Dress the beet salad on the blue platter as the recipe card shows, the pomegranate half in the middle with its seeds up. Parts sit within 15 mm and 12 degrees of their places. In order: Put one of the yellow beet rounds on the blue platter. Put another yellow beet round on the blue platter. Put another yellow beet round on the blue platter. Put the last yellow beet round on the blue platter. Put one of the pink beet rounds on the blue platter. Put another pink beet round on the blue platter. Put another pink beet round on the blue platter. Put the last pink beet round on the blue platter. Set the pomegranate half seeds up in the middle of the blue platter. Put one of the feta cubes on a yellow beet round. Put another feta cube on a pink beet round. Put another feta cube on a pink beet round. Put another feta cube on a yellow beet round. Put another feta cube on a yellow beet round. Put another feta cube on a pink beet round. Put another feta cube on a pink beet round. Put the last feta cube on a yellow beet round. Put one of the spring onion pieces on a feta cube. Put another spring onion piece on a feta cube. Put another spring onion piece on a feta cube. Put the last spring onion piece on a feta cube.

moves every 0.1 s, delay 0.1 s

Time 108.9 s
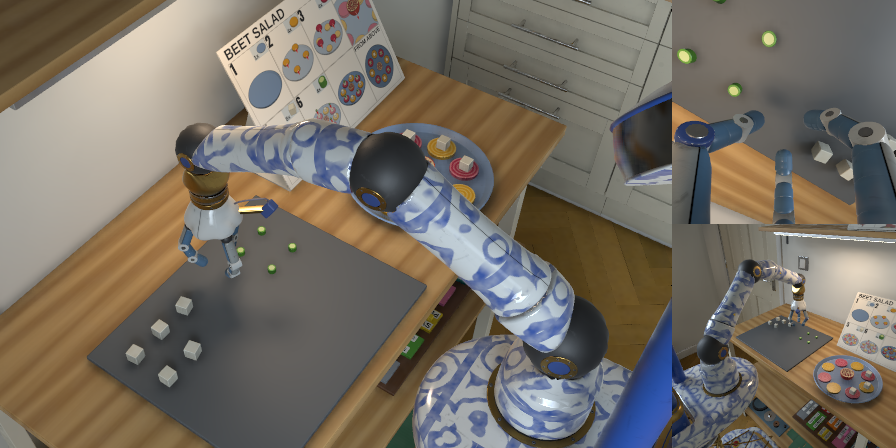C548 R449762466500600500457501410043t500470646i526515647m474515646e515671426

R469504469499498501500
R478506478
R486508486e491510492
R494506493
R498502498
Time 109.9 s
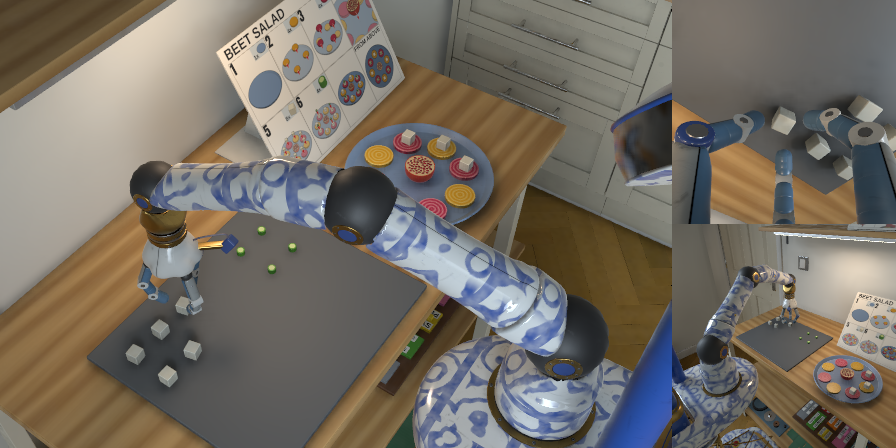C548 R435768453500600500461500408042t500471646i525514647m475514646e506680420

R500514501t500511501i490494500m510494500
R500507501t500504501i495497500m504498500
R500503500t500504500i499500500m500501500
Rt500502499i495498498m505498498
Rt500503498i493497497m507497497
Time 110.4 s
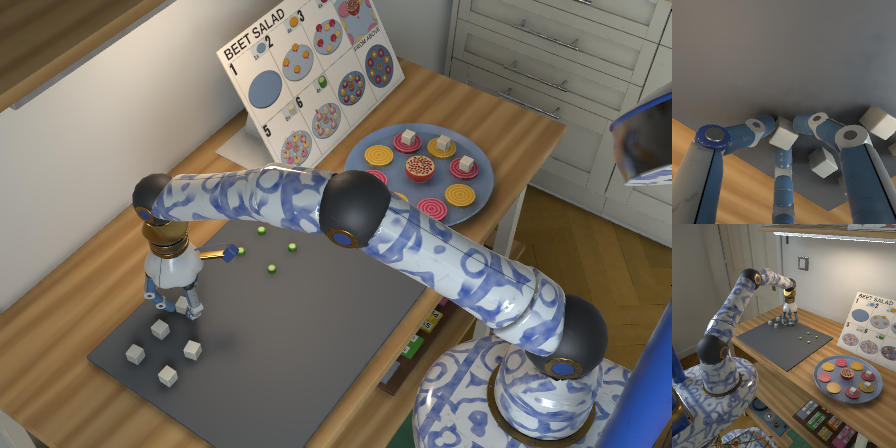C548 R435773453500600499462499407022t500482647i517509647m482510647e505683421

Rt500504498i492496497m508496497
R500499500t500502499i494497498m506498498
R500495500
R501490501
R506482503
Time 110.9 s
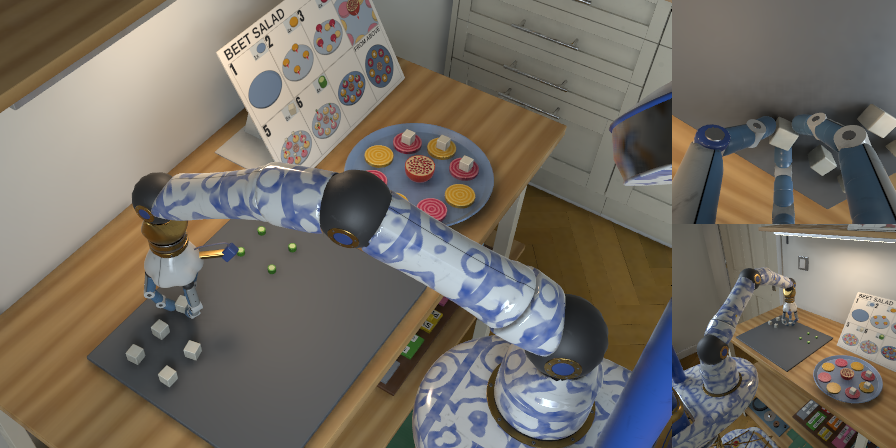C548 R435772453500600500462500407020t500483646i516508647m483509647e505682421

R510476505
R507483504
hold
R500500500
hold
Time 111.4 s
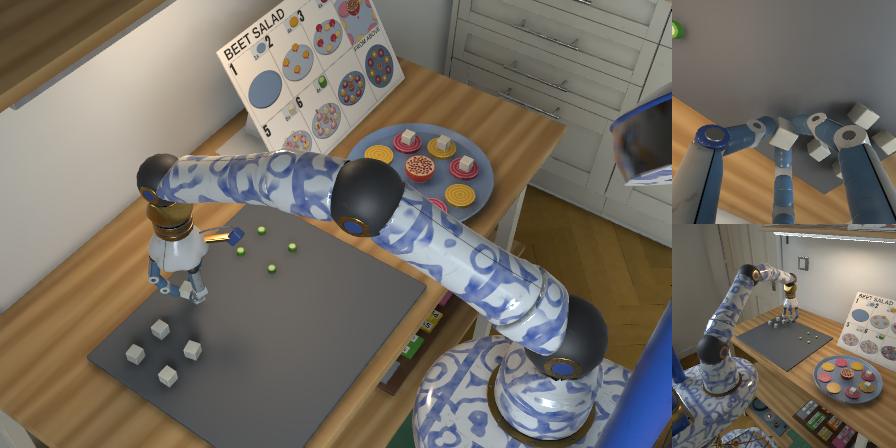C548 R438765455500600500462500407020t500483646i516508647m483509647e508677421

R502499501
R513500506
R526500513500501500500
R538499520500502500500
R545499525500503500500
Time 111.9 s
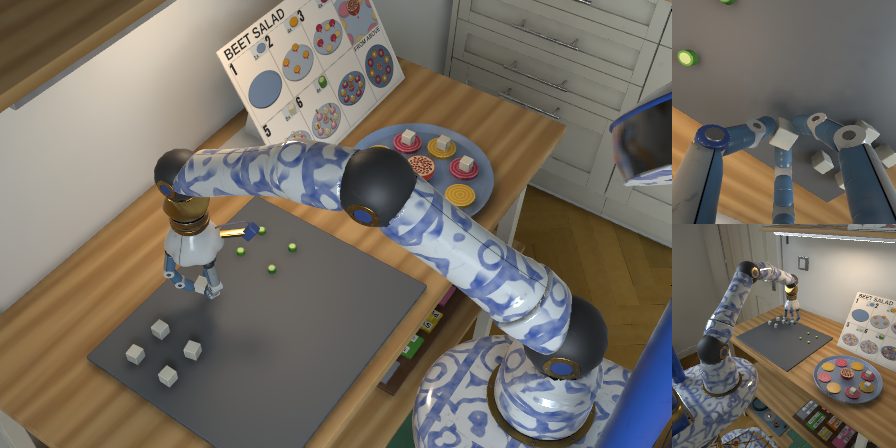C548 R446765458500600500461500408020t500483646i516508647m483509647e511674422

R549499526500503499500
R549499525500502499500i493497497m506497498e522481505
R549500526500502499500t500503499e522484505
R548500526500503499500e522486507
R548499526500503499500m507497497e521487508
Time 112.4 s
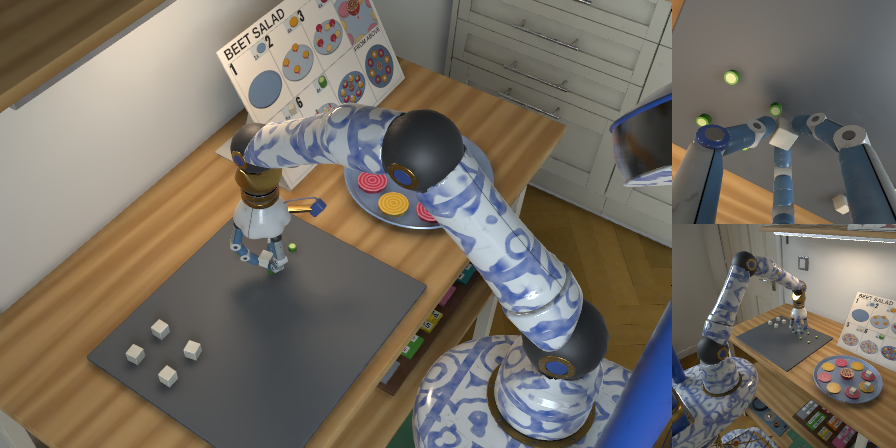C548 R472765472499600500457500410020t500483646i516508647m483508647e524662426

R548499526500502500500m506498497
R549500526500502499500m507497497
R549500526500503499500m506498498
R548499525500503499500t500502499i494498497m505498498
R548499525500503500500
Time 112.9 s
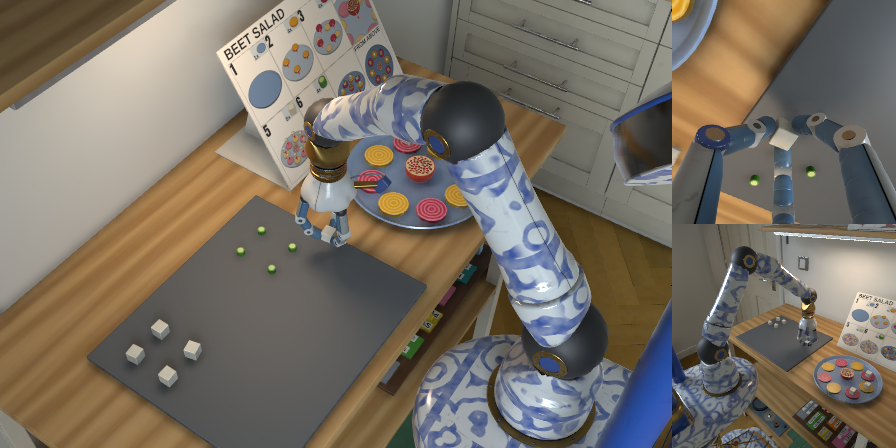C548 R499765486500600500452500412020t500483646i516508647m483508647e536656431

R549500526500503500500m506498498
R548500526500502499500
R548500526500502499500
R548500526500503499500e512501512
R548500526500503500500e511502512
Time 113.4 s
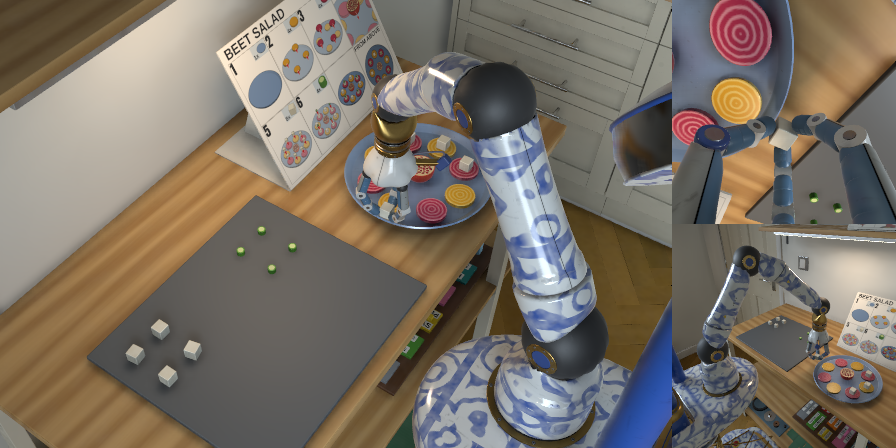C548 R526765500500600499448499414020t500482646i516508647m483508647e546654437

R548500526500503500500
R548500526
R547502526501502499500
R541505522501503499500
R533507518
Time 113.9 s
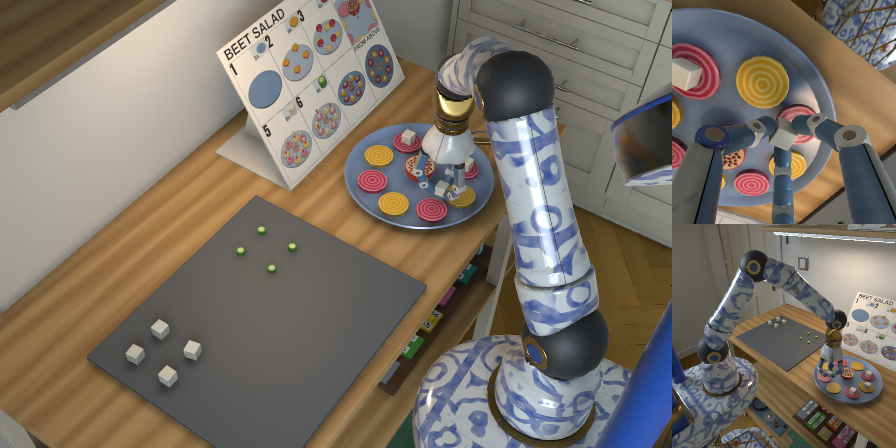C548 R552766514500600500444500417020t500482646i516508647m483508647e553656446

R521510511500501500500
R511512506501501500500
R504511502
R501508500
R500504500
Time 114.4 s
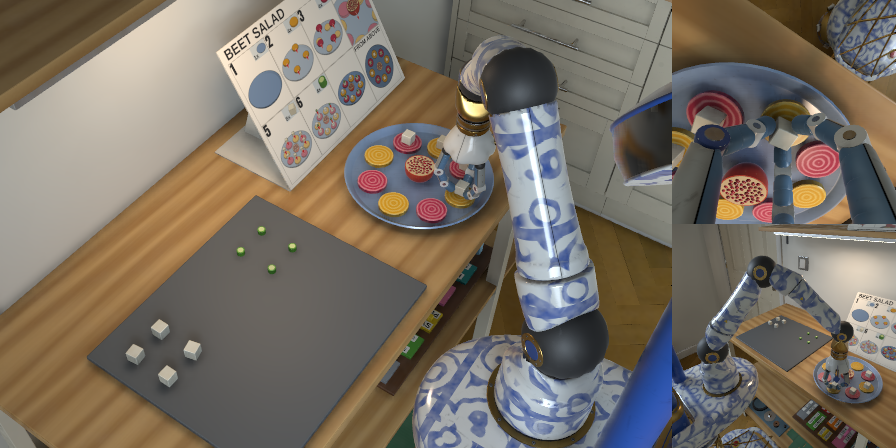C548 R560771518500600500443500418020t500482646i516508647m483508647e556660452

hold
hold
hold
hold
R500501499i495498498
hold
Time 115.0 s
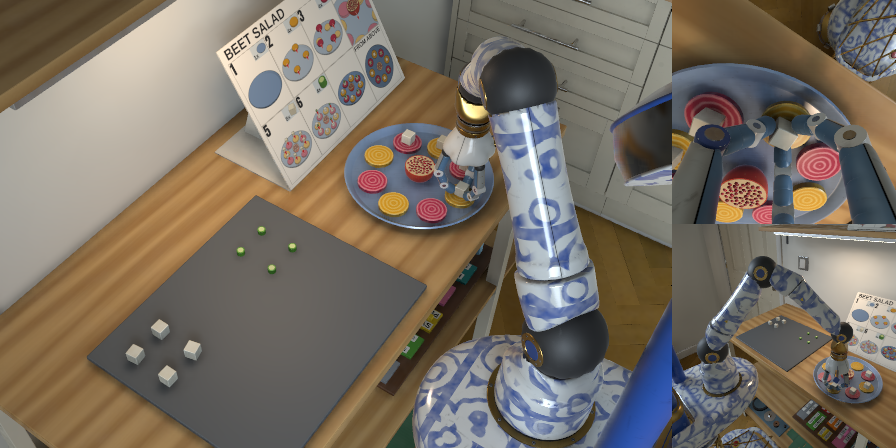C548 R560772518500600500443500418020t500482646i516508647m483508647e556660453

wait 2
Rt500501500i497499499m503499499
R500500500t500501500i499500500m500500501
Rt500499500i501501500m499501500
Rt500498500i502501500m499501500
Rt500497500i502501500m498501500
R500498500t500497500i503502500m498502500
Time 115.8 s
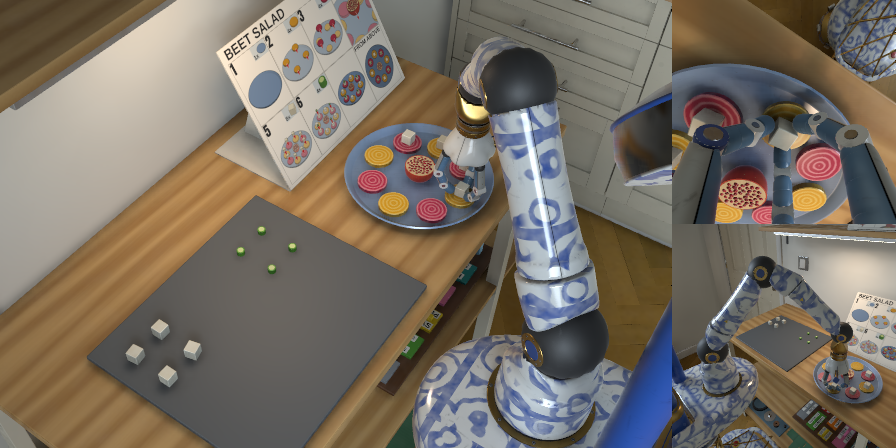C548 R560772518500600500443500418024t500481647i517509647m481509647e556660453

R500492500t500492500i507505500m493505500
R498485498t500491500i508505500m493505499
R489480491500499500500i506504500
R478479483499498500500m498503500
R467486476499498500500
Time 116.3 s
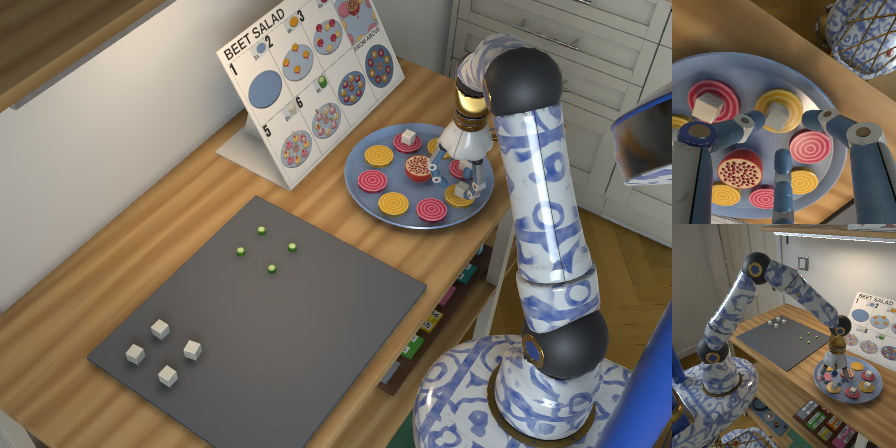C548 R556765515500600500443500417042t500471647i525514647m474514646e556657449

R461493471500498500500i500501500m500501500e488490476
R458497468500497500500i500501500
R457499467499497500500
R458500468499497500500
R458500468500497500500
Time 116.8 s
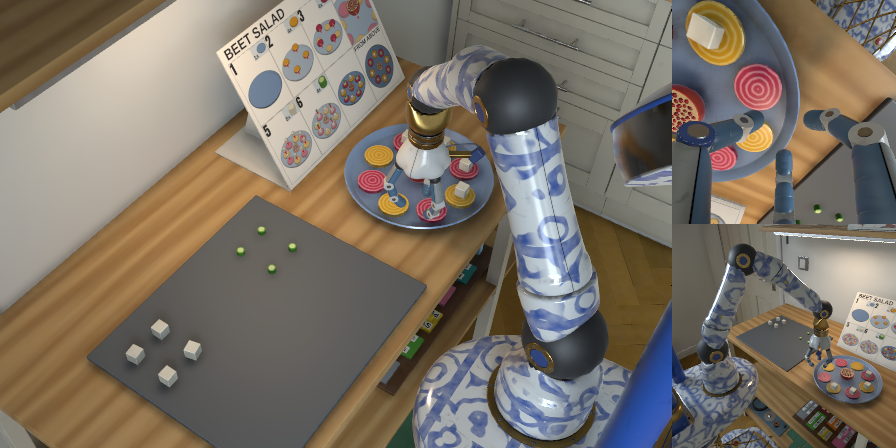C548 R535762499500600500447500415043t500470647i526515647m474515647e551652436

R457500468500497500500
R458500468499497500500
R458500469499497500500
R457500468
R458500468500498501500
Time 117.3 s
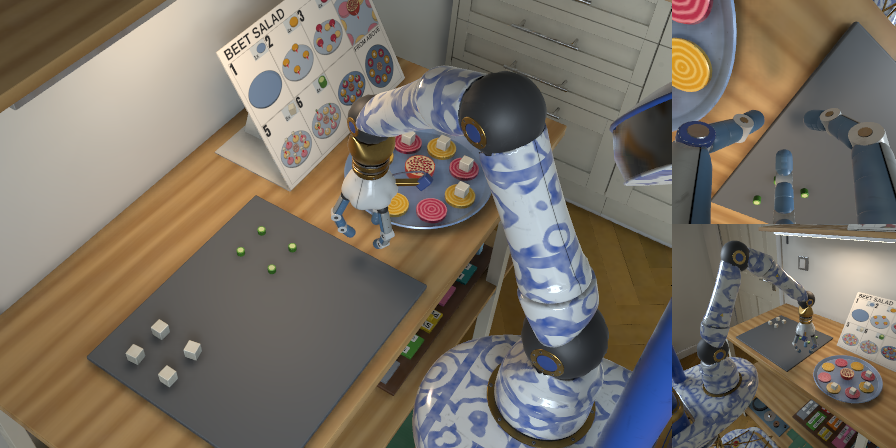C548 R511762482501600500452501412044t500470647i526515647m474515647e546650428

R458500468500497501500
R458499468499497500500e484504488
R458500468499497500500e482505488
R457500468500497501500e482506489
R457500469500497501500
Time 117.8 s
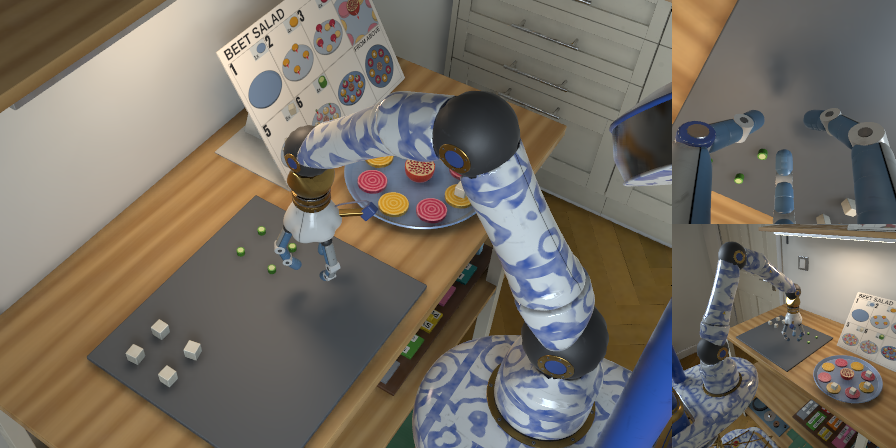C548 R488762465501600500456500410044t500470647i526515647m474515647e538652422

R458500469500497501500
R458500469500497501500
R458500467499497500500
R458500468499497500500
R457500468500497501500
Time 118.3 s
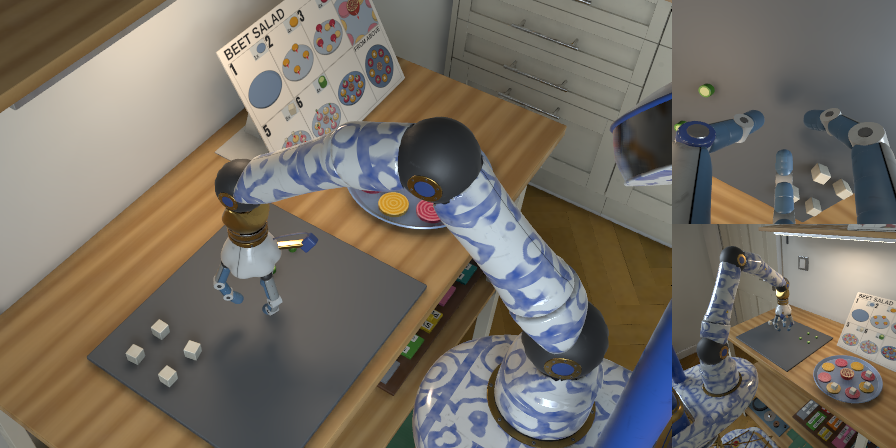C548 R465762448501600500461500408044t500470647i526515647m474515647e528657416

R458501469500498501500
R462502472500498501500
R468504477500498501500e481517489
R478506483500498501500
R486508489
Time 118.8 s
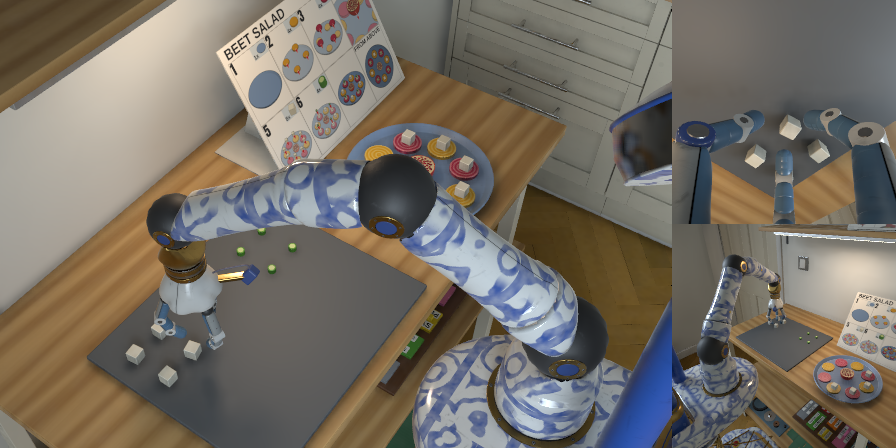C548 R444764433501600500465500406044t500470647i526515647m474515647e516666411

R493505495
hold
hold
hold
hold
hold
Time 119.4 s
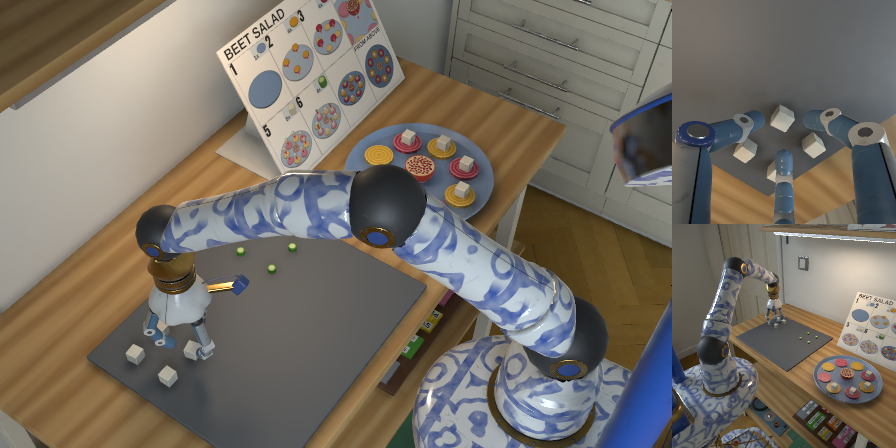C548 R441766431500600500466500406044t500470647i526515647m474515647e513669410

R501500501
hold
R500499501
hold
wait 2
R500510500500502500500t500506500i495497500m505497500
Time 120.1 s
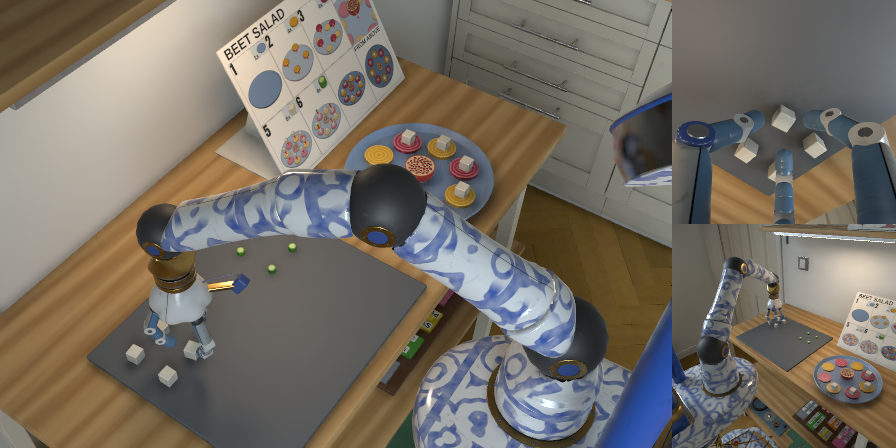C548 R442765431500600500466500406044t500470647i526515647m474515647e513669410

R499519500500504500500t500511500i490494500m509494500
R499520500t500512500i489494500m510494500
R500514500t500502499i497498499m502499499
R501507500t500505498i493496497m507497497
Rm506497497
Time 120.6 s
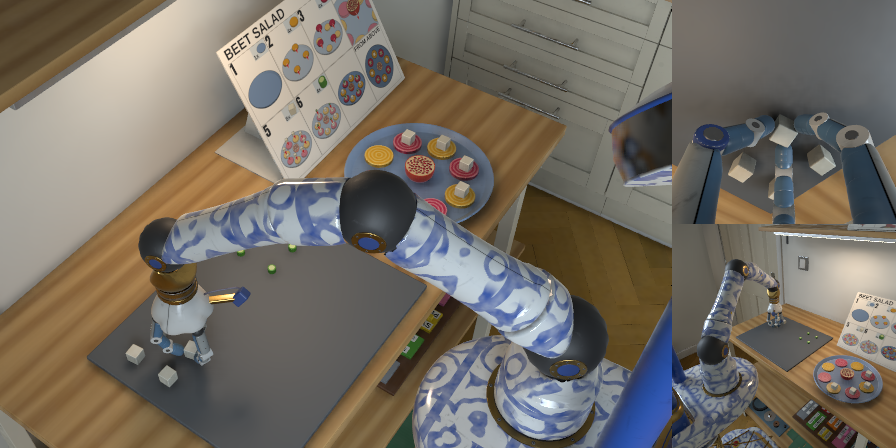C548 R441773431500600500463500407023t500481647i517510647m482510647e510672410

R500500500
hold
hold
R500499500
R500495500
R501490501
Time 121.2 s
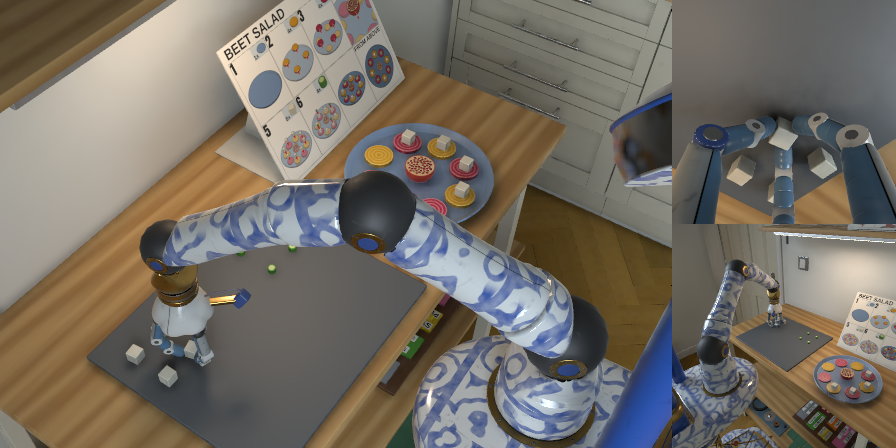C548 R441773431500600500463500407021t500482646i516509646m483509646e510672411

R504482505
R506477509
R504483507
hold
hold
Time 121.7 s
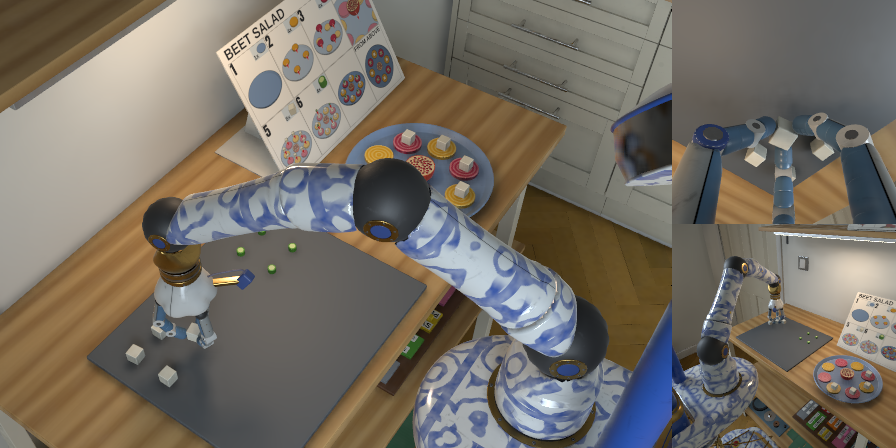C548 R443765434500600500463500407021t500482646i516509646m483509646e514668411

hold
R509500512500501500500
R518500525
R525499536500502500500
R529499541500503500500
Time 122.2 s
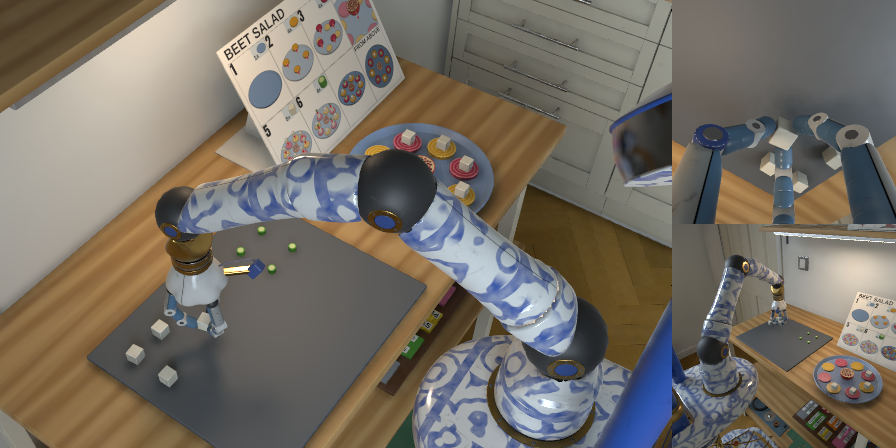C548 R448765441500600500462500408021t500482646i516509646m483509646e516667414

R532500545500503500500e513492516
R531500545500502500500e511494516
R531500545500502499500e511495518
R531499544500503499500e511496519
R531499545500503500500e511498518
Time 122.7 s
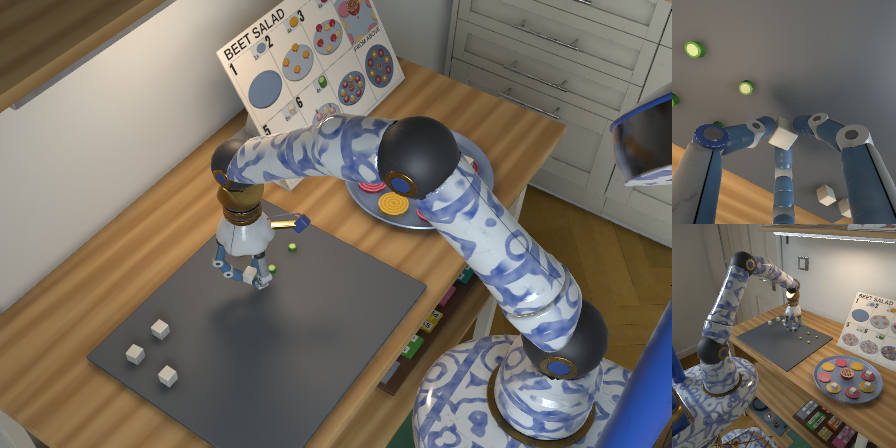C548 R465765465500600500457500410021t500482646i516509646m483509646e523663423

R532500545500503500500
R532500545m506499499
R531500545501502499500
R531500545501503500500
R531500545500503500500i494498498
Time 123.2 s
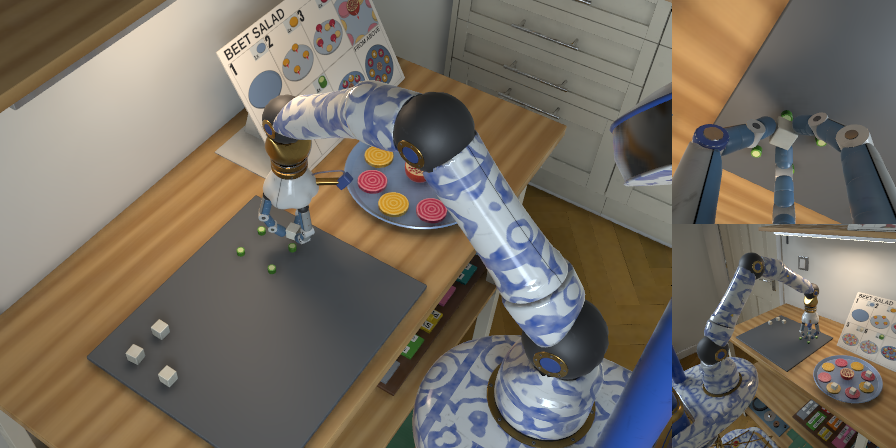C548 R483765489500600500453500412021t500482646i516509646m483510646e529663434

R531500545500503500500
R531500544500503500500i494499498
R531500544501503500500e507510522
R532500545m505498497e507512523
R530500545501502500500e508514525
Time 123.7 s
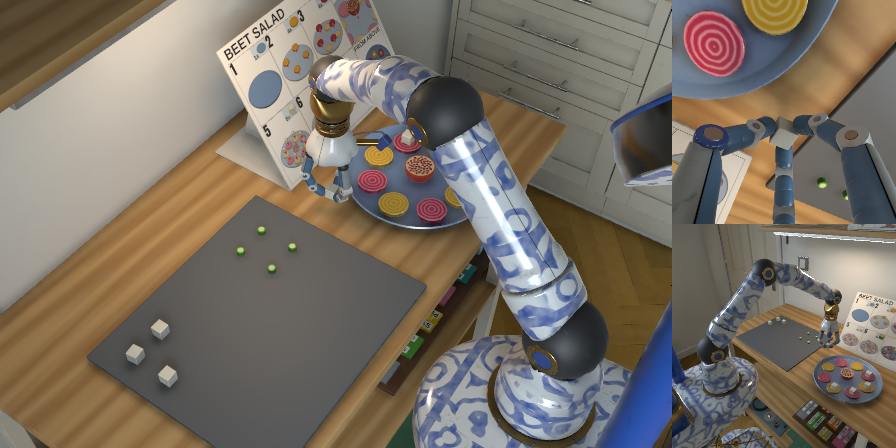C548 R500765514500600500448500415021t500483645i516509646m483510646e534667447

R531500545500503500500e510517527
R531501545500503500500e511520528
R530502544501503500500e512522528
R526505538501502500500e511522525
R521508530501502500500e509521521
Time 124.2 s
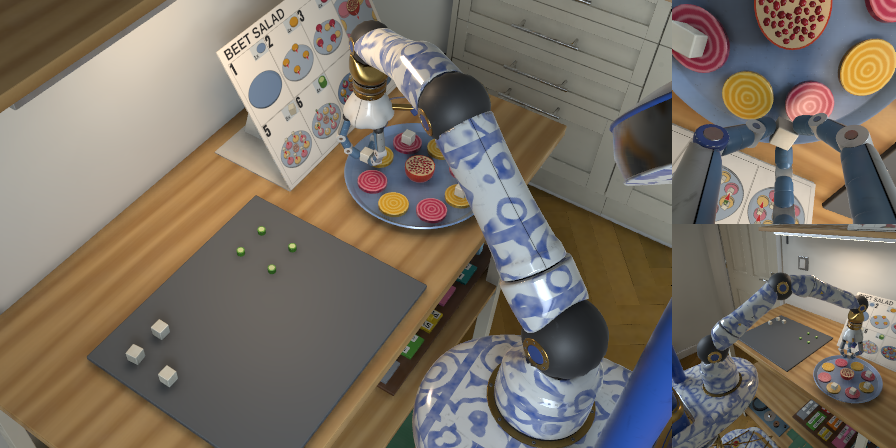C548 R517766538500600499444500417021t500483645i516509646m483510646e539677462

R514511520m506498498e506516514
R507512510e502510508
R502510503
R501508500
R500504500
